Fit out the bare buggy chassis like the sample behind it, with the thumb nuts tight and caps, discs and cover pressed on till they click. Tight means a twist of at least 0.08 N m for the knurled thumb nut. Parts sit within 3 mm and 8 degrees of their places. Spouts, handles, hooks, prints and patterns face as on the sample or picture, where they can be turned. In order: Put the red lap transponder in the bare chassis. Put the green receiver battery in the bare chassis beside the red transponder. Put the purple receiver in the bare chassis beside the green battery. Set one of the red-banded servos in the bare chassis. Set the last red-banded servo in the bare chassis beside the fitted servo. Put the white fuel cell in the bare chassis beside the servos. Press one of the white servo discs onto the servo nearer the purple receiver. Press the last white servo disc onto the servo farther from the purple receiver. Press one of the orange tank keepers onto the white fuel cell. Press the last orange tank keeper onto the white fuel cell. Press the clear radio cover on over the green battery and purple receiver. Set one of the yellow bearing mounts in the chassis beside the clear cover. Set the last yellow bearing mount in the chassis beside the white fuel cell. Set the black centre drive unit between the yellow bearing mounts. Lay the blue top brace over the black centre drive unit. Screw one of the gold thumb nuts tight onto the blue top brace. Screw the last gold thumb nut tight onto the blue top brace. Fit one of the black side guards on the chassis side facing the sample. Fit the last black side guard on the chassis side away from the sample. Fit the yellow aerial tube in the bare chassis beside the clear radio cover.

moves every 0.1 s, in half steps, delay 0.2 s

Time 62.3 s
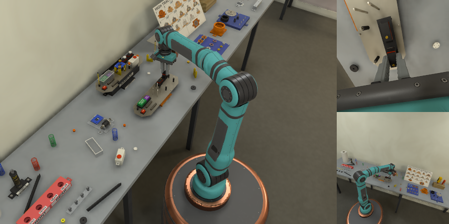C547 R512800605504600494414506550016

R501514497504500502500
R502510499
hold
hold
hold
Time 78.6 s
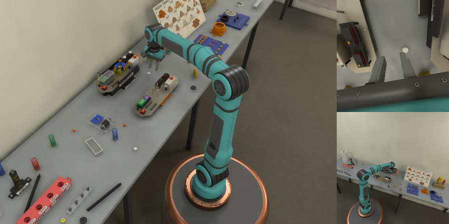C547 R495801617500600500421500562031

R479516522500586500500
R483522517502574501500
R487534511502552501500
R493540506500530500500
R497532501500514500500
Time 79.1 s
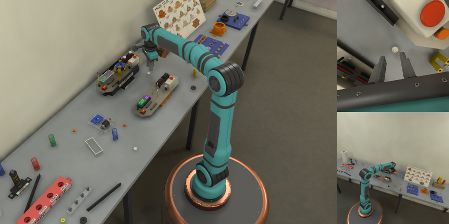C547 R490806621500600500469500595031

hold
hold
hold
hold
R502506499
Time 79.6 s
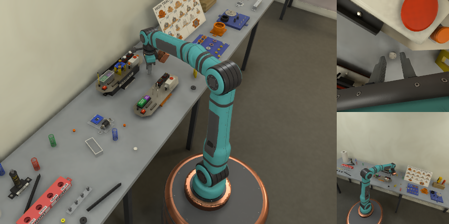C547 R490810622500600500475500597031

R503516497
R503522497
R502520499
R502512499
R502506499
hold
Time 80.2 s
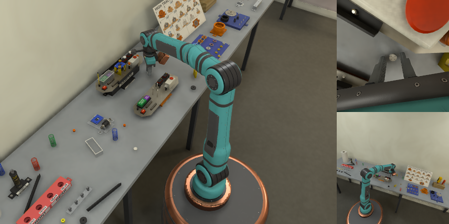C547 R490814622500600500475500597031

R501498498500500500469
hold
hold
hold
hold
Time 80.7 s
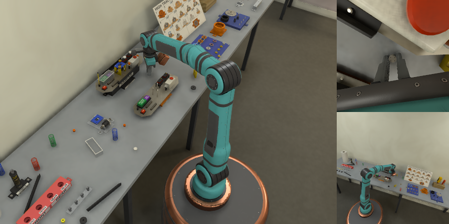C547 R490814622500600500475500597016

hold
R503484495
R509468488500504500500
R521448468500516500500
R534438447500530500500
R547432429502540500500
R554434418500546500500
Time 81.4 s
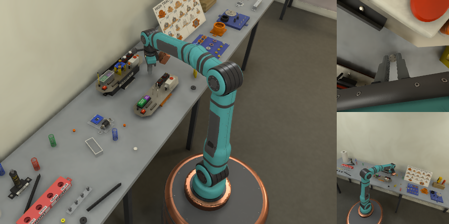C547 R492808618500600500482500598016

R557434414500550500500
R556436415498550500500
R550446423500544500500
R542462436500536498500
R529488455500524498500
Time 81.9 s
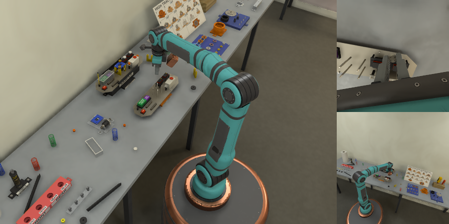C547 R503795601499600500516500599016

R516508472498514500500
R509514487498506500500
R505508495
hold
hold
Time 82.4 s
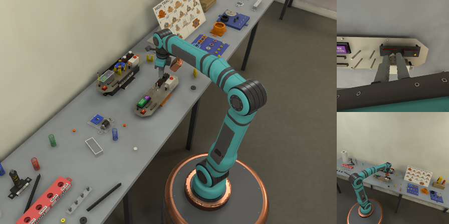C547 R507795595500600500527500596016

hold
R502508499
R502520499502502501500
R502526499
R501524498
R500514500500500500500
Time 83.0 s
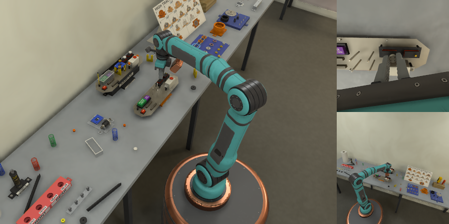C547 R507798595500600500528500596016

hold
hold
hold
R501508498
R501514498
R501522498
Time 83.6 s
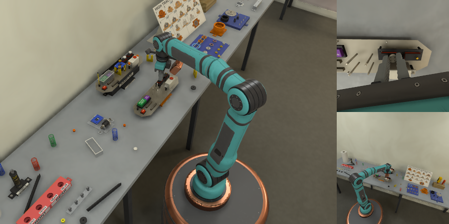C547 R507800595500600500528500596016

R501528498
hold
hold
R501518498
R501510498
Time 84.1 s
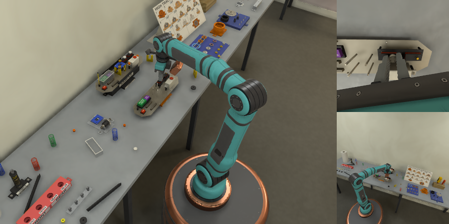C547 R507800595499600501528499596016

R501502498
R501498498
R501496498
hold
hold
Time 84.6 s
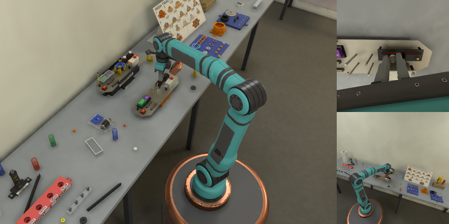C547 R507800595500600500528500596016

hold
R502496499
hold
R502494499
hold
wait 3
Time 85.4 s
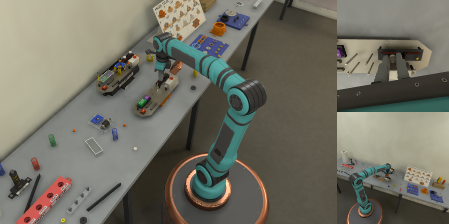C547 R507800595500600500528500596016

R502498499500500500510
R502498499500500500506
hold
hold
hold
hold
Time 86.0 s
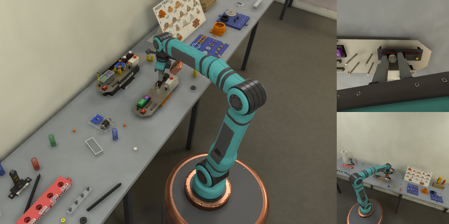C547 R507800595500600500528500596022

hold
R501498498
R501498496
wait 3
R501480498
R500464492
R494450466500494500500
R486450437500486500510
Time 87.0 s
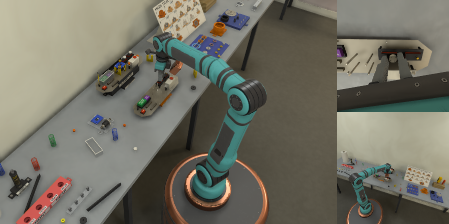C547 R507799595500600500528500596022

R479464404500480500500
R472482385500476500500
R471494371500472500500
R468498368500472502500
R468500367500472502500
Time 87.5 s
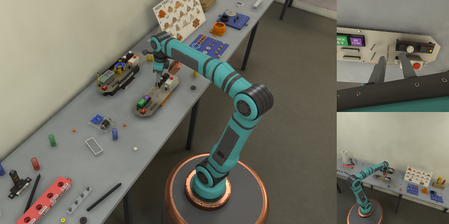C547 R503791579500600500517500599032

R468500367498472502500
R467500368498472500500
R468500367498470500500
R468500368498470500500
R469502366498472500500
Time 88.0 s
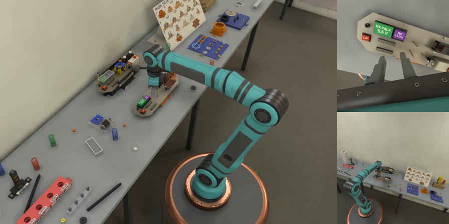C547 R496791552500600501497499600032

R467500366498472500500
R468500366498472502500
R467500366498472502500
R468500368498472502500
R467502367498472501500
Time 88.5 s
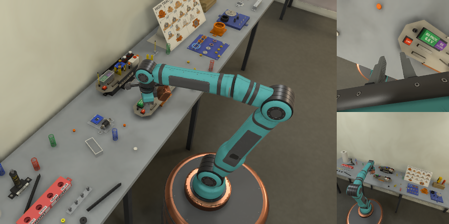C547 R489792524500600501476499597032

R467506369497472501500
R470520375498472499500
R474540386498476499500
R480562412498480499500
R485578439497486501500
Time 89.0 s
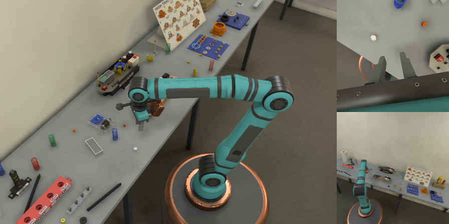C547 R482794498500600501458499591032

R494576465
R496566482
R499540493
R501520498
hold
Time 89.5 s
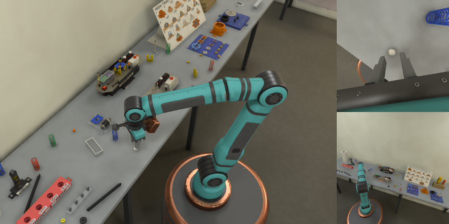C547 R480808487500600500451500587032

hold
R501498498
hold
R503504499
R503512499
R504520500
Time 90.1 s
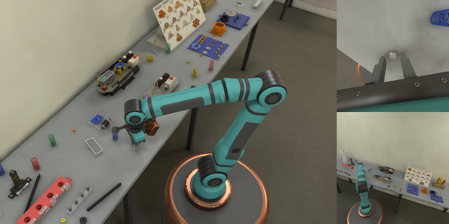C547 R480810487500600500451500587032

R503522499
R503518499
R503510499
hold
hold
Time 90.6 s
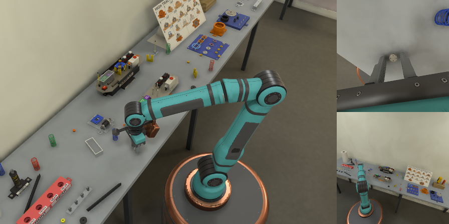C547 R480814487500600500451500587032

R502498501502500501468
hold
hold
hold
hold
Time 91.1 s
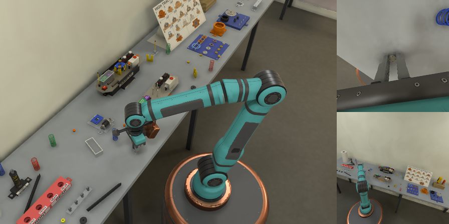C547 R480814487500600500451499587016

R501498498
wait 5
R502498501
R501498503
hold
hold
hold
R503478502
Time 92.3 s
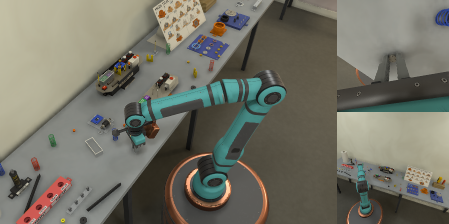C547 R480814487500600501451499587016

R505456507
R511426525
R516410548
R524412578
R531426603
